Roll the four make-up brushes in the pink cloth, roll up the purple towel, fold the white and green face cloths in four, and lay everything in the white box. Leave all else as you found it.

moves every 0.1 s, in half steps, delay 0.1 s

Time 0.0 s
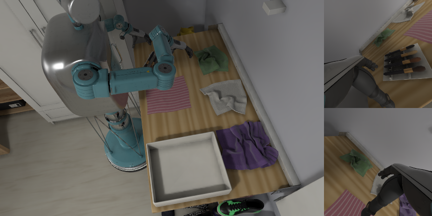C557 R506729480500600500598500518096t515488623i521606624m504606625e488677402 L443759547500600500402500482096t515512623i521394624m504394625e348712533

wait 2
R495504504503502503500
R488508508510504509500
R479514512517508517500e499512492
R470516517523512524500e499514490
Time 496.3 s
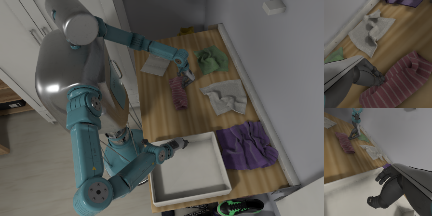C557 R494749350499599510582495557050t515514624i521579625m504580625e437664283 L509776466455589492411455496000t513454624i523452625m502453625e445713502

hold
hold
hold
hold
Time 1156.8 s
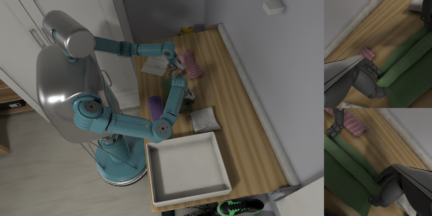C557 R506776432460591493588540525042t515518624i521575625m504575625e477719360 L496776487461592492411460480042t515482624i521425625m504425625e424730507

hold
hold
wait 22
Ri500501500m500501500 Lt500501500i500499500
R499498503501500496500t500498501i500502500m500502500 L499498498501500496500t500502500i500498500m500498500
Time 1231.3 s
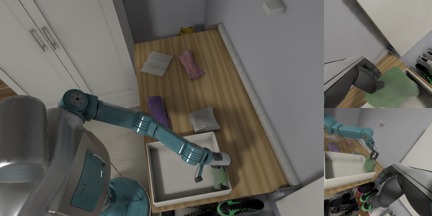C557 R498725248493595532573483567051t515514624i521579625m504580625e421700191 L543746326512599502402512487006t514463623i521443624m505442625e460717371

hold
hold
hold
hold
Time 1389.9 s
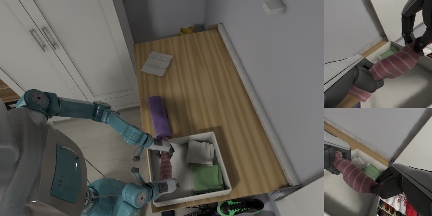C557 R485744310499597524599498513001t515541623i522556625m504558625e430717231 L481752342505598482401502486003t515459622i521441624m504441624e403727396

R496510499499498504500 L497508499499500503500
R493518498498498507500 L496514499499502504500
R489522500498498507500 L496518499498502507500
R489526500498498507500 L496522499
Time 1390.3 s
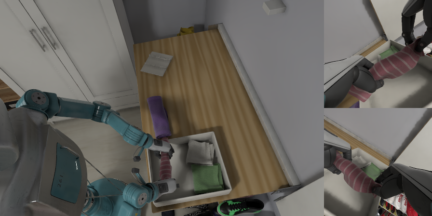C557 R483747309495597523599502514001t515541623i522556625m504558625e429718230 L480755342502598481401499487003t515459622i521441624m504441624e403727396

R489526500498498507500 L496520499498500505500
R491526499498498507500 L496520499498500507500
R491524499498498507500 L497520499
R494524500498498507500 L497522499499502504500
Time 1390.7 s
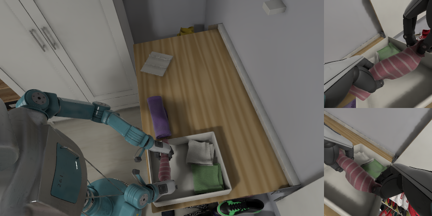C557 R481751309491597522599506515001t515541623i522556625m504558625e428719231 L479759342498598480401496487003t515459622i521441624m504441624e402728395

R494526500498498507500 L497522499499502504500
R494526500 L497522499499500504500
R496526499499500504500 L496522499499500504500
R496526499499500504500 L497520499
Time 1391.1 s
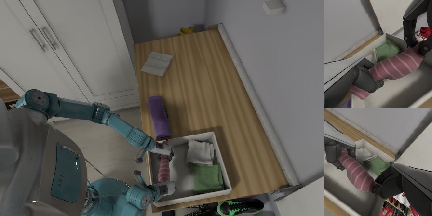C557 R480757309487597521598510516001t515541623i522556625m504558625e427720231 L479764342495598480401492488003t514459622i521441624m504441624e401729395

R498524501 L498520501499500503500
R498524501499498503500 L498522501499500503500
R498526501 L498522501499500503500
R498528501499500503500 L497522499
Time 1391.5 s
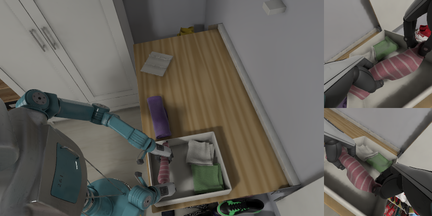C557 R479762309484597520598513517001t515541623i522556625m504558625e426722232 L478768342493598480401490488003t514459622i521441624m504441624e400730394

R500528500499500503500 L497522499501498502500
R500526500 L497522499501498502500
R499526498498500501500 L500522500
R498526501498500501500 L500520500501498502500
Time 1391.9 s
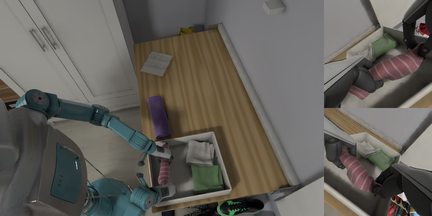C557 R479768309483596520598514517001t515541623i522556625m504558625e425723233 L478773341492598480401489487003t514459622i521441624m504441624e399731393

R498526501 L498520501
R500522500498500501500 L498518501
R500516500 L500512500
L500506500
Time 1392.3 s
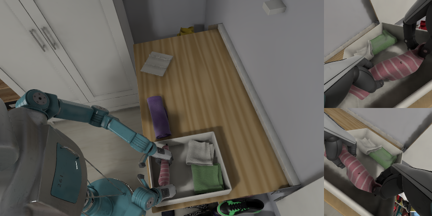C557 R479773309482597518597515517000t515541623i522556625m504558625e424724234 L477777342491598481402488487003t514459622i521441624m504441624e399731392

hold
hold
hold
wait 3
R502502499 L500500500501498502500
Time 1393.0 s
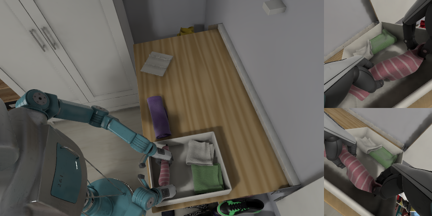C557 R479773309482597518597515517000t515541623i522556625m504558625e424724234 L477778342491598481402488486003t514459622i521441624m504441624e399731392

R504504499
R506506500 L502500499500498500500
R507508502 L502502499500496500500
R507508502
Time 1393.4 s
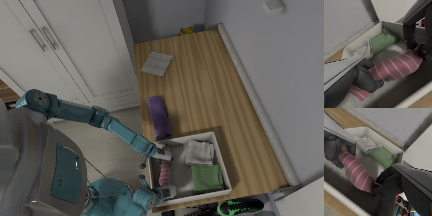C557 R480774309482597518597515517000t515541623i522556625m504558625e424724234 L477778341491598481402488484003t515459622i521441624m504441624e399732391

R506508500501500497500 L500504500500496500500
R508508499
R508508499 L499504498498496501500
R509508501
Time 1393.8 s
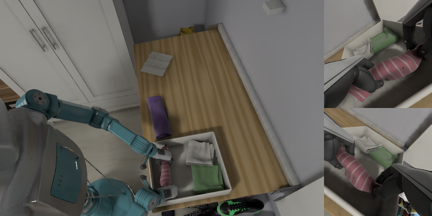C557 R482776309483597519598514517000t515541623i522556625m504558625e424725235 L477779341491598481402488482003t515459622i521441624m504442624e399732390

R507508502 L500504500500496500500
R507508502499500498500 L500504500
R508506504 L499504498500498500500
R510506503e506496504 L499502498497498499500
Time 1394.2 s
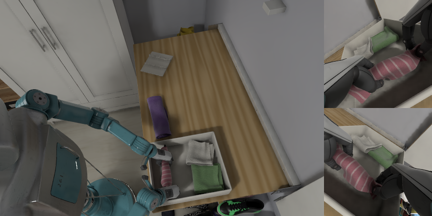C557 R484777310484597519598513517000t515541623i522556625m504558625e424725236 L477780341491598481403488480003t515459622i521441624m504442624e399732390

R509508501e506496504 L499504498497496499500
R509508501e503498503 L500504500
R507506502499502498500e502500506 L500502500500498500500t501491497
R507506502i498489496 L500502500
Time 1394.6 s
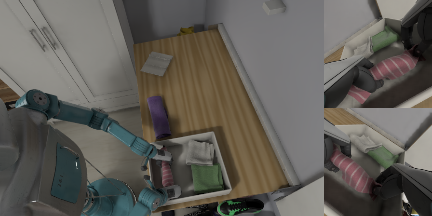C557 R485778310484597519598513516001t515541623i522556625m504558625e426724237 L477781341492598480403488478003t515459622i521441624m504442624e398733389

R504504501 L500502500500498500500
R503504501m500493497
hold
hold
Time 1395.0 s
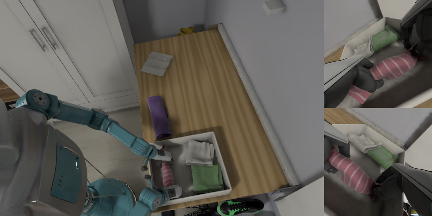C557 R486779310485597518598512516001t515541623i520556625m504557625e426724238 L477781341492598480403488477003t516459622i521441625m504442624e398733389

R500500500
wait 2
Rt502515494i500489496m501494497
Rt501508498i500494498m501496499
Rt500496500i500501500m500501500
Rt500493501i500504500m500502500
Rt500492500m500503499
Rt500493501m500502500
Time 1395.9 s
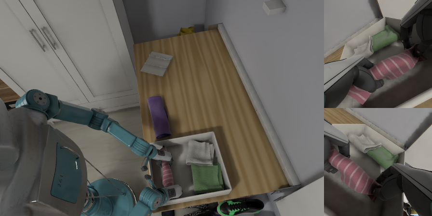C557 R486779310485597518598512516009t515535624i521559625m504559625e426724238 L477781341492598480403488477002t515459622i521441624m504442624e398733389

Rt500497500
Rt501500500
Rt500498500i500503500m500503500
R497500499
Ri500503500
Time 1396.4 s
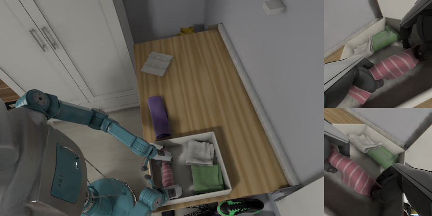C557 R486779310485597518598512516017t515531624i521562625m504563625e426724238 L477781341492598480403488478002t515459622i521441624m504442624e398733389

hold
Rt500496500i500504500m500504500
hold
hold
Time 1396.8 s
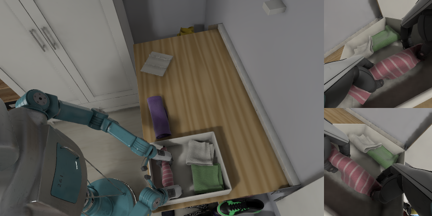C557 R486779310485597518598512516023t515528624i521566625m504566625e425724238 L477781341492598480403488478002t515459622i521441624m504442624e398733389

Rm500501500
Rt500497500i500503500m500503500
hold
hold
hold
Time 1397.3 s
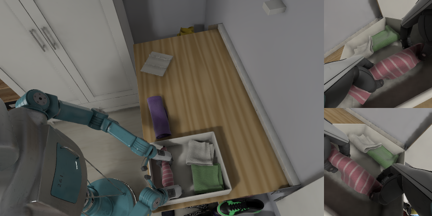C557 R486779310485597518598512516030t515525624i521569625m504570625e425724238 L477781341492598480403488478002t515459622i521441624m504442624e398733389

Rt500497500i500503500m500503500
hold
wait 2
Rt501497500i500503500m500502500
Rm500502500
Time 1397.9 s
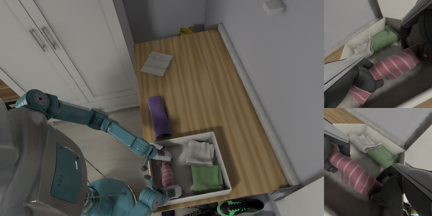C557 R486779310485597518598512516036t515522624i521573625m504573625e425724238 L477781341492598480403488478002t515459622i521441624m504442624e398733389

R500498500i500502500
hold
Rt500497500i500502500m500502500
hold
Rt500498500
hold
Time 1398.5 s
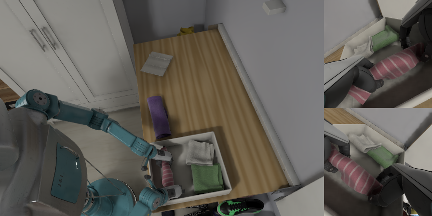C557 R486779310485597518598512516044t515518624i521576625m504576625e426724238 L477781341492598480403488478002t515459622i521441624m504442624e398733389

Rt500498500i500502500m500502500
R498496501502500499500
R498490501t500497500i500503500m500503500
R499484498503500497500
R499476498502500495500t500497500i500502500m500503500
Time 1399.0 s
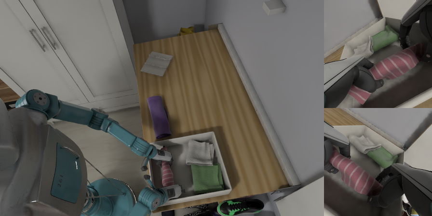C557 R485777310486597520598511516049t515515624i521579625m504579625e425724237 L477781341492598480403488478002t515459622i521441624m504442624e398733389

R499468498502500495500
R499464498504502494500t500498500i500502500m500502500
R499460498504502492500
R497464499504502494500t500499500m500501500
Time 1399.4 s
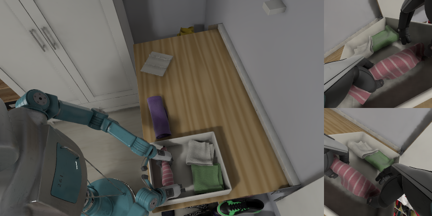C557 R485769310491597523599505515053t515513624i521581625m504581625e425723234 L477781341492598480403488478002t515459622i521441624m504442624e398733389

R498470501502500495500t500499500i500501500
R500482500501500497500
hold
hold
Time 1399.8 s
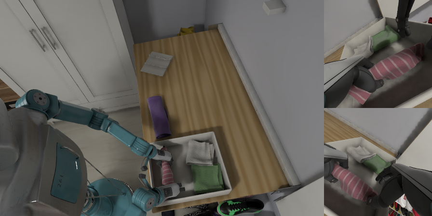C557 R485765310493597524599504515054t515512624i521582625m504582625e425723233 L477781341492598480403488478002t515459622i521441624m504442624e398733389

hold
Lt501493498i500507498
Lt501501500i500502500m500498501
Lt500509502i500496501m500494502
Lt500512502i500495501m500494501
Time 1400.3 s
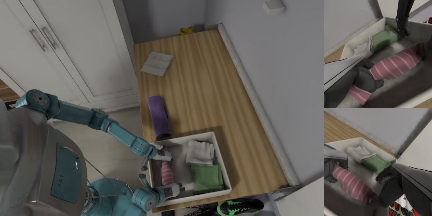C557 R486765310493597524599504515054t515512624i521582625m504582625e425723233 L477781341492598480403488478010t515464623i521439625m504438625e398733389

Lt500512502i500494501
Lt500509501i500496500
Lt500503500i500499500
Lt500499500
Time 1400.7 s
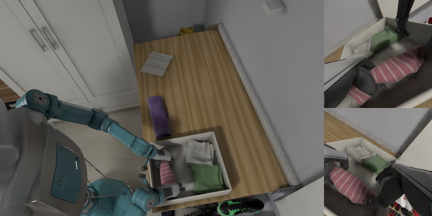C557 R486765310493597524599504515054t515512624i521582625m504582625e425723233 L477781341492598480403488478024t515474625i521434626m504436625e398733389

hold
Li500501500
Lt500498499
Lt500498499i500502499
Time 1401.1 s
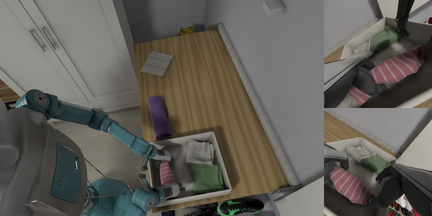C557 R485765310493597524599504515054t515512624i521582625m504582625e425723233 L477781341492598480403488478022t515472625i521434626m504435625e398733389

Lt500498499
Lt500498500
hold
hold
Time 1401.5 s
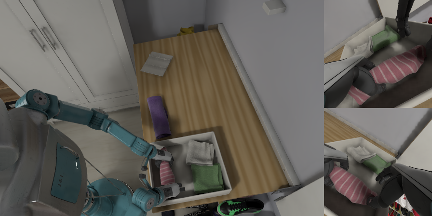C557 R485765310493597524599504515054t515512624i521582625m504582625e425723233 L477781341492598480403488478021t515471624i521435625m504435625e398733389

hold
hold
Li501501500
L499500503
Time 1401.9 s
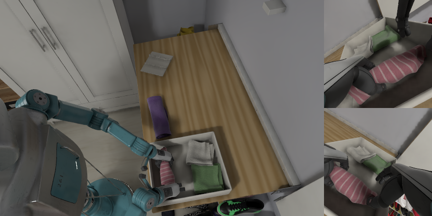C557 R485765310493597524599504515054t515512624i521582625m504582625e425723233 L477781341492598480403488478020t515471624i521435625m504435625e398733389

L499500504
L498500507i500501500
L497500510
L497500510i499501500
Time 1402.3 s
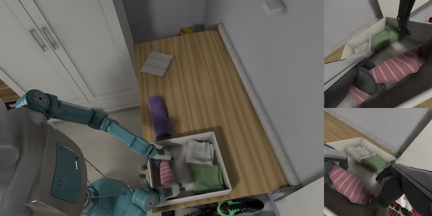C557 R485765310493597524599504515054t515512624i521582625m504582625e425723233 L477781343492598480403488478020t515471624i522435625m504435625e397733390

L497500510t500499500
L497500510t499500500
L497500510t499500500
L499498509t500501500
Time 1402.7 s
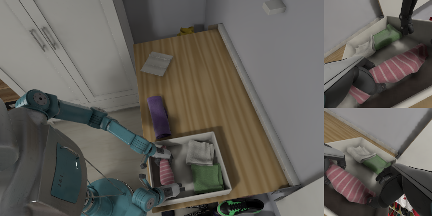C557 R485765310493597524599504515054t515512624i521582625m504582625e425723233 L476781345492598480403488478020t515471624i521435625m504435625e396733392

L499498509
L497500510t501500500
L497500510e500496513
L497500510
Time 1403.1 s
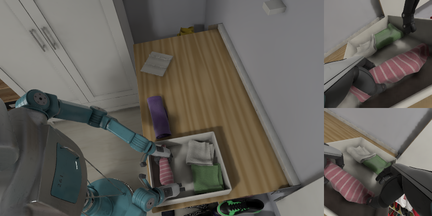C557 R485765310493597524599504515054t515512624i521582625m504582625e425723233 L476781346492598480403488478021t515472625i521436625m504435625e396733393

L499498509
L499500509
L499500509
L498500507
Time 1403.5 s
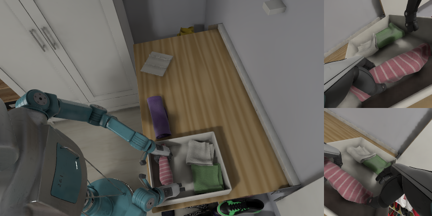C557 R485765310493597524599504515054t515512624i521582625m504582625e425723233 L476781348492598480403488478021t515472625i521436625m504435625e396732395

hold
hold
Lt500499499
hold
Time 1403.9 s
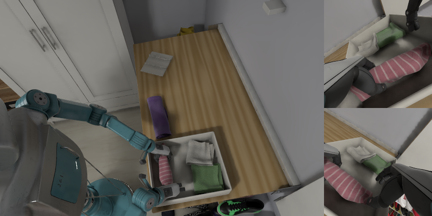C557 R485765310493597524599504515054t515512624i521582625m504582625e425723233 L476781348492598480403488478021t515472624i521436625m504435625e395732395

hold
Lt499499500
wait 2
L498500501t500500501i500499499m500499500
L496500499t500503500i500496499m500497500
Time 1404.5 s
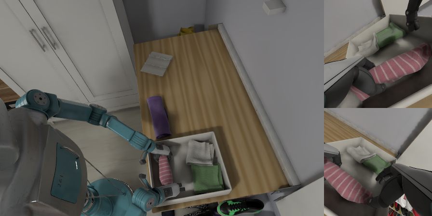C557 R485765310493597524599504515054t515512624i521582625m504582625e425723233 L475781348492598480403488478021t515471624i521435625m504435625e395732395

L496500499502502499500t500504500i500495500m500496500
L496500499t500503500
L496500499t501504500i500496500m500496500
L495500498500502500500i500498500
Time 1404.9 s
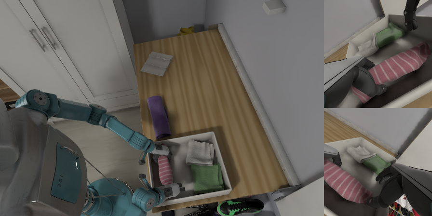C557 R485765310493597524599504515054t515512624i521582625m504582625e425723233 L475781348492598481403488478030t515475624i521430625m504431625e395733396

Lt500505500i500496500m500496500
L497500499500502500500t500503500i500498500
L497500499500502500500t500505500i500496500m500495500
L497500499500504500500t500502500i500498500m500498500
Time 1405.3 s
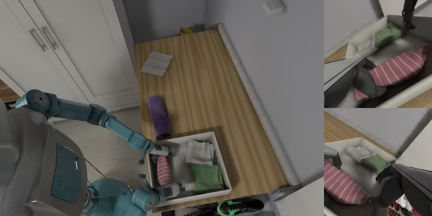C557 R485765310493597524599504515054t515512624i521582625m504582625e425723233 L474781348492598481403488480038t515480624i521426625m504427625e394733396

Lt500505500i500495500m500495500
L502498499500502500500t500502500i500498500m500498500
L504498499500502500500t500507500i500494500m500493500
L504496499t500502500i500498500m500498500
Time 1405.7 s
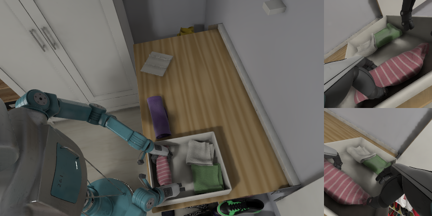C557 R485765310493597524599504515054t515512624i521582625m504582625e425723233 L474781348492598481402488482047t515484624i521422625m504422625e395732396

L504494499499502503500t500507500i500493500m500493500
L504494499499504503500t500502500i500498500m500499500
L506494500499504503500t500507500i500494500m500494500
L504494501t501502500i500499500m500498500
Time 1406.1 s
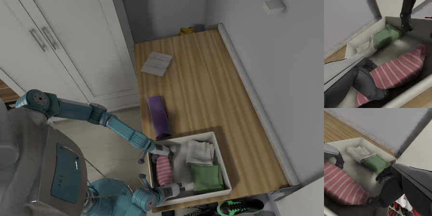C557 R485765310493597524599504515054t515512624i521582625m504582625e425723233 L475780348490598481402487484057t515489625i521417625m504417625e396732396

L504490501501502502500t501504500i500496500m500495500
L503488501
L503484501500502500500t500502500
L503480501499502498500
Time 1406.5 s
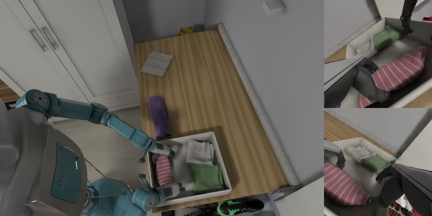C557 R485765310493597524599504515054t515512624i521582625m504582625e425723233 L476776348489598481402486485065t515493625i521413625m504413625e397731397

L503474501501502497500
L502468499501502496500
L501462502501502496500
L501458502500502494500
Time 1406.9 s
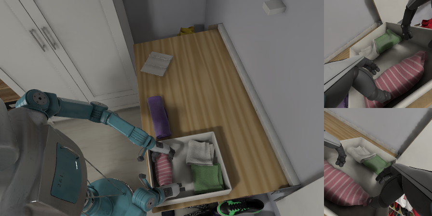C557 R485765310493597524599504515054t515512624i521582625m504582625e425723233 L476771348491598482402489487065t515493625i521413625m504413625e398730398

L501454502502500493500
L501454502502500493500
L500460500501500496500
L500472500501500496500
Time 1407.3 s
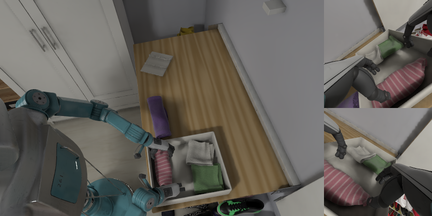C557 R485765310493597524599504515054t515512624i521582625m504582625e425723233 L476761348496598482401494487065t515493625i521413625m504413625e398729400

L500486500
hold
L500500500
L500500500
hold
R499494503t500499500i500501500m500501500 L499496503t500501500i500499500
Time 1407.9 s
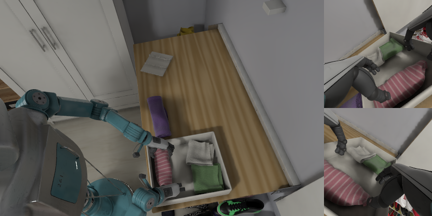C557 R485765310493597524599504515054t515512624i521582625m504582625e425723233 L476760348497598483401495487065t515493625i521413625m504413625e399728400

R496484508499500498500 L498492507
R495470515499500496500t500497500i500503500m500503500 L495484515501500497500t500503500i500497500m500497500
R492458520496502495500 L493478522502500495500
R490456527496502495500t500496500i500504500m500504500 L490478525502500493500t500504500i500496500m500496500e491492529
